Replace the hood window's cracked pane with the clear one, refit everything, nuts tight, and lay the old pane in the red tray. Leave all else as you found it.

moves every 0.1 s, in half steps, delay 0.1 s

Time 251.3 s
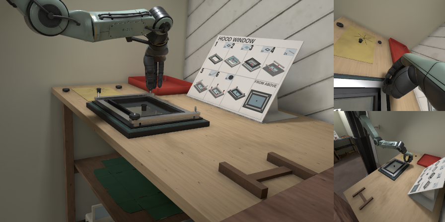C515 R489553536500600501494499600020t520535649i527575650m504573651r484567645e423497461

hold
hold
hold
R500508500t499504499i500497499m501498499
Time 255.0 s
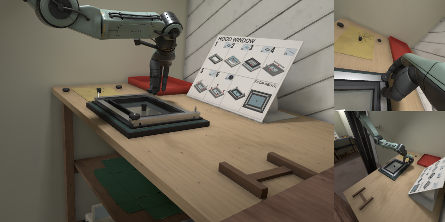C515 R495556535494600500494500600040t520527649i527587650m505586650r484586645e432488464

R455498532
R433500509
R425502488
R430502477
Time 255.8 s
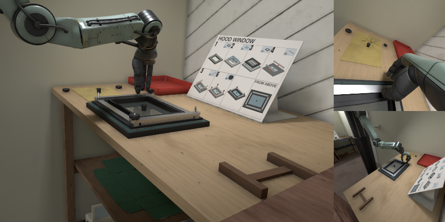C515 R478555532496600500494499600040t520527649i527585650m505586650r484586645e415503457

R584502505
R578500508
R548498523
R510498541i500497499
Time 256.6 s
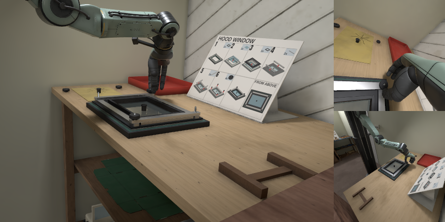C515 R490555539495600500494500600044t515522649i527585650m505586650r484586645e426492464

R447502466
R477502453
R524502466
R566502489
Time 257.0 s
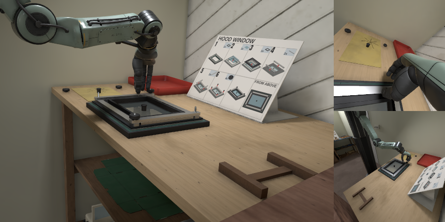C515 R478555533496600500494500600040t520527649i527585650m505586650r484586645e415503457

R582502502
R582502506
R561500516m500495499
R527496535m500499500
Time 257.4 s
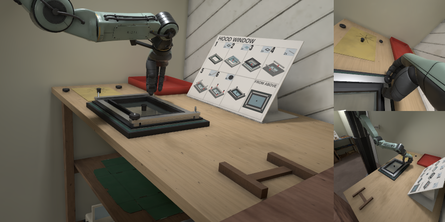C515 R492556533494600500493500600042t520527649i528589650m505586650r484586645e428493461

R484496541
R447498527
R429500505
R423502488
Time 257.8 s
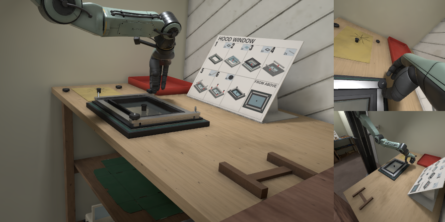C515 R489555539495600500494500600045t515522649i527585650m505585650r484586645e424495463

R436502473t505507500
R464502458t501502500
R504502458
R550502479t499499500
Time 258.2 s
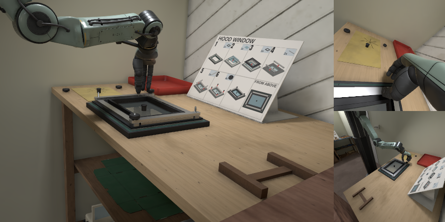C515 R478556533496600500494500600039t520528649i527585650m505585650r484586645e415503457

R579500498
R584500505
R573500510
R539498528
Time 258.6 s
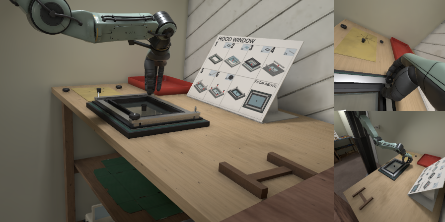C515 R490556533494600500493500600042t519527649i528589650m505587650r484586645e426494460

R500498542
R460498534
R436498514
R426500492
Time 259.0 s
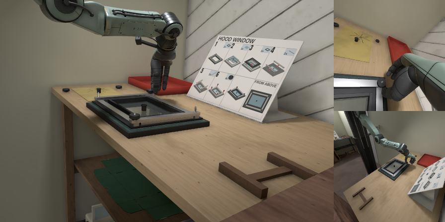C515 R490556540495600500494500600043t515523649i527585650m505586650r484586645e426493464

R428502480t506506500
R454502463
R485502454t501501500
R531502469
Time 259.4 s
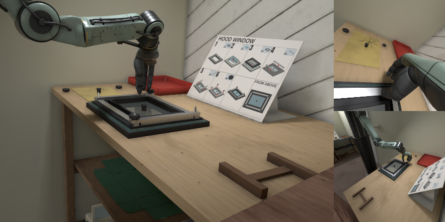C515 R478556534496600500494500600040t520527649i527585650m505586650r484586645e415503457

R569502491t499500500
R584502505
R580502508
R537500510500502496500m500496499
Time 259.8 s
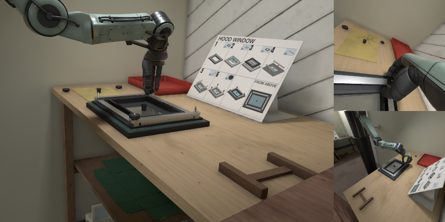C515 R489556533494600500493499600042t520527649i528587650m505589651r484587645e425495460

R480498514501502490500
R456498516499500488500
hold
hold
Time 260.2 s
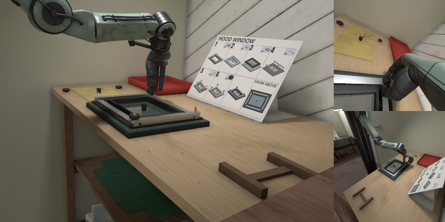C515 R488556536500600500494500600040t519527649i527585650m505585650r484586645e422497461

R504502500
hold
R509498507502500502500
R524500517501500506500
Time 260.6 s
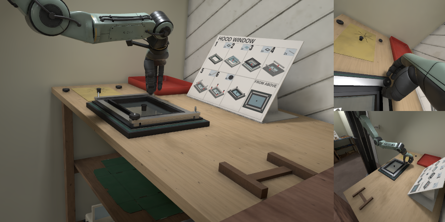C515 R489556536500600500494500600040t519527649i527585650m505585650r484586645e424496461

R536500522499500508500
R510500517499500508500
R465498508
R430500495
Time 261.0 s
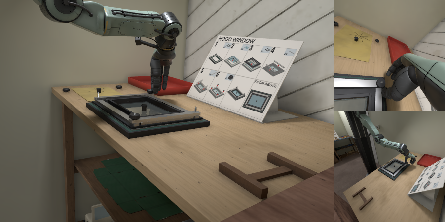C515 R492556540494600500494500600041t517526649i527585650m505585650r484586645e428491464

R419498486t505503500
R434500473t506506499
R468502457t501502499
R510504461
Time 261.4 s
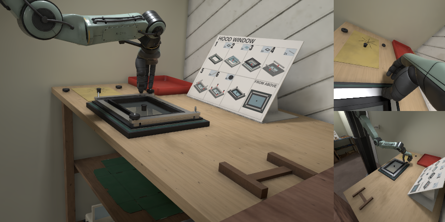C515 R479555537495600500494500600040t520527649i527585650m505585650r484586645e417501459

R554502481t499499500
R577500498
R580500506
R569500513
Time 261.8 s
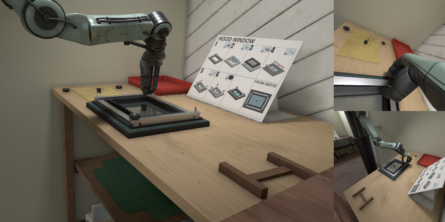C515 R489556533494600500493499600042t520527648i528587650m505589651r484586645e427493461

R537498528i499497500
R496498540500502498500
R457498532
R432498513
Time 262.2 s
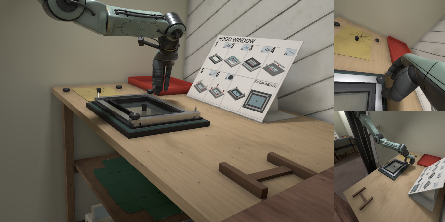C515 R494556539494600500494500600040t520527648i527586650m505585650r484586645e429490465

R424500492
R428502479t505506500
R456502461
R489502455
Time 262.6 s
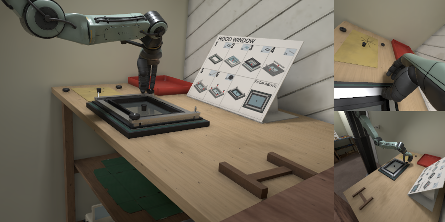C515 R479556536495600500494500600040t519526648i527586650m505585650r484586645e416502458

R537502472
R571502493
R584502505
R580500508
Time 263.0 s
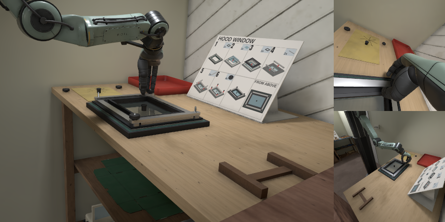C515 R484556532495600500493499600042t520527649i527586650m506590651r484588646e421499458

R550498521
R514496540
R470496539
R439498522
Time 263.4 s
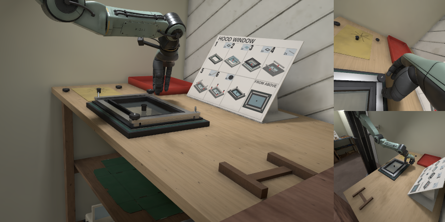C515 R495556537494600500494500600040t520527649i527586650m505585650r484586645e432487464

R428502497
R421502482
R443504468t505506500
R472502455t501501500
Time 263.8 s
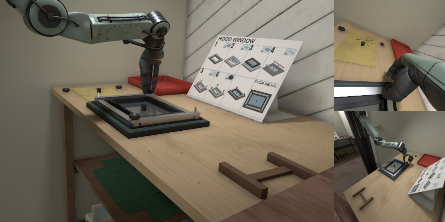C515 R480556537495600500494500600040t519526649i527586650m505585650r484586645e416501459

R518502464
R562502486t499499500
R582500502
R582502506m499499500
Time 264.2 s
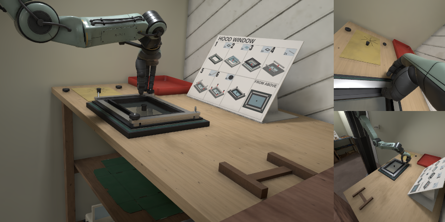C515 R483556532495600501493499600041t520527649i527586650m506587650r484589646e420500458

R553500509498502496500m499495499
R495500514501502490500
R458500516501502490500
R469498511501500494500
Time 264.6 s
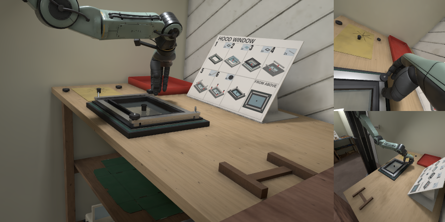C515 R491557535498600500494500600040t520526649i527586650m505586650r484586645e424496461

hold
R502504500500500500500
hold
hold
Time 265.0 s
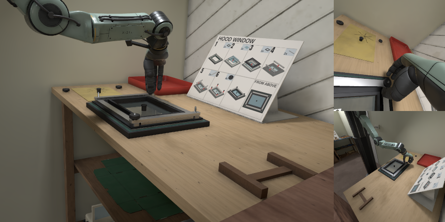C515 R489556536500600500494500600040t520526649i527586650m505586650r484586645e423497461

Rt500503500i500496500m500497500r500497500
Rt500505500i500494500m500495500r500495500
Ri500494500m500495500
R502500500t500504500i500494500m500495500r500495500
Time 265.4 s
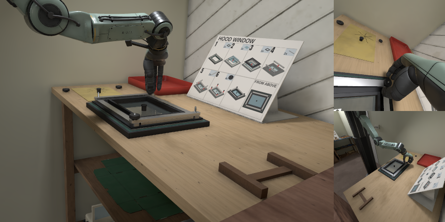C515 R489556536500600500494500600033t520530649i527581650m505582650r484583645e422497461

Rt500504500i500494500m500495500r500495500
Rt500504500i500494500m500495500r500495500
Rt500504500i500499500m500495500r500495500
Rt500499500m500495500r500495500
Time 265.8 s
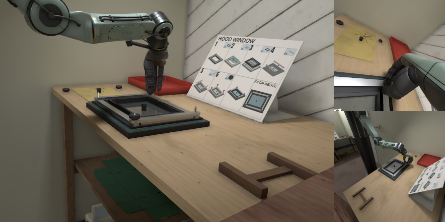C515 R489556536500600500494500600025t520533649i527577651m505576650r484577645e423497461

Ri500500499m500495500r500495500
Rt500508498i500492498m501498499r500494500
Rt501515496i500489497m501497498
Rt501519495i500487497m501496497
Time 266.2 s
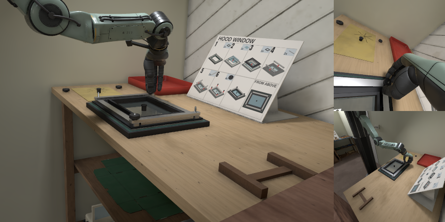C515 R489556536500600500494500600023t520533649i527576650m505573651r484571645e423497461

R500500498500502500500t501516496i499490497
R500500500500508500500
R500500500500512500500t502515496i499489497
R500500500500512500500t502516496
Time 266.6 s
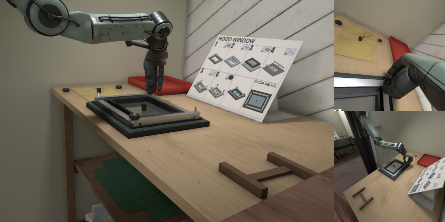C515 R489556536500600500498500600021t519535648i527575650m505574650r484568645e421498460

R500500500500512500500
R500500500500512500500
R500500500500518498500t503517495i499488496m500495498
R500500500500528498500
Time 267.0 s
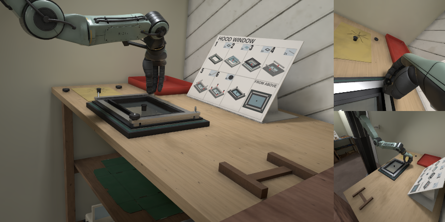C515 R489556536500600500508500600021t518535648i528575650m505574650r484568645e418500459

R502500500500534500500
R502500500500538500500t505515496i499490497
R502500500500538500500t506516496
R502500500498538500500t506518495i499489496m500494498
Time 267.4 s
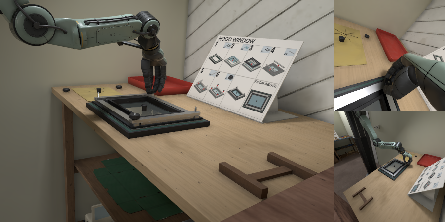C515 R488556536500600501534500594020t517535648i527574650m505574650r484568645e411505457

R502500500498538500500t506520494i499488496
R502500500500538498500t507521494i499487496m500493498
R502500500500534498500
R502500498500524500500
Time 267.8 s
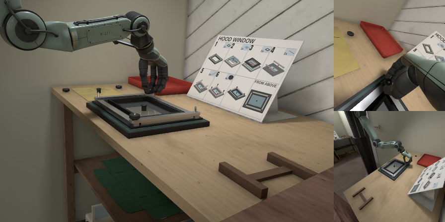C515 R488556536500600500557500582019t517536648i527574650m505574650r484568645e407507457

R502500500500514500500t504515496i499490497m501496498
R502500500500512500500t503514496
R500500500500512500500t502516496
R500500500498512500500t502518495i499488497
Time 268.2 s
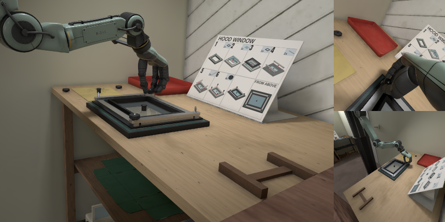C515 R489556536500600501568500573020t521535649i527574650m505573650r484568645e405508457

R500500500498518500500t502515496i500490497m500497499
R502500500500528500500
R502500500500536500500m500496499
R500500500500538500500t503516496
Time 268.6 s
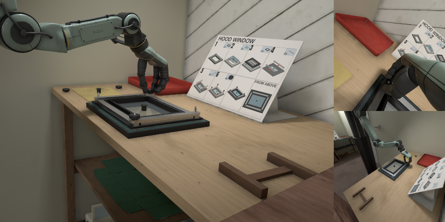C515 R489556536500600500578500562020t520535649i528574650m505574650r484568645e403508458

R502500500498538500500t503515496
R502500500498538500500t505516496
R502500498500538498500
R502500498500536498500t506518495i498489497m501495498
